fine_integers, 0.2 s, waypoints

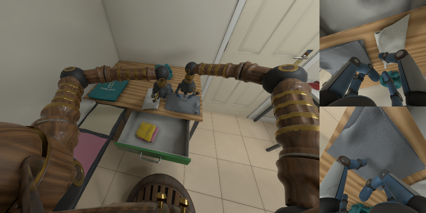R 806 -71 840, 10 0 -100, 3 100 0, 54, tips 0 -37 178, -26 0 114, 0 37 179, -140 0 161. L 711 105 907, 37 3 -93, -45 88 -15, 55, tips 0 37 179, -10 0 134, 0 -37 179, -58 0 179. Base. Head 11 49. Camera 115 15 1484, 64 12 -76, 18 -98 0
80566,-7129,83962,528,30430,-36,5431,0,-3710,17834,-2598,2,11353,-28,3681,17862,-14003,2,16056,71112,10530,90699,-6870,26798,-895,5468,0,3698,17873,-1009,-7,13434,41,-3730,17856,-5780,-6,17942,0,0,0,1845,8549

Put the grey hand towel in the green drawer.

81946,-7172,84095,684,30810,-17,5466,0,-3732,17843,-2622,2,11384,-20,3770,17876,-13964,2,16081,70721,7540,89976,-5309,26745,-843,5493,0,3717,17879,-1410,-7,12887,40,-3742,17852,-5801,-6,17949,-23,-14,0,1844,8549
